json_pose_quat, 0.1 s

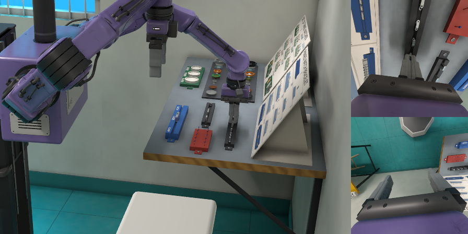R 387 -173 391, 0 0 -100, 0 100 0, 94. L 607 346 32, 0 0 -100, -100 8 0, 4. Base. Camera 530 -1562 868, -6 91 -40, 100 8 3
{"right": {"position": [0.387, -0.173, 0.391], "rotation": [0.000, 0.000, -1.000, 0.000], "gripper": 0.094}, "left": {"position": [0.607, 0.346, 0.032], "rotation": [0.001, -0.679, 0.734, 0.000], "gripper": 0.004}, "base": [0.000, 0.000, 0.000]}

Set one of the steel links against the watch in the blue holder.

{"left": {"position": [0.607, 0.346, 0.035], "rotation": [0.001, -0.679, 0.734, 0.001], "gripper": 0.000}}
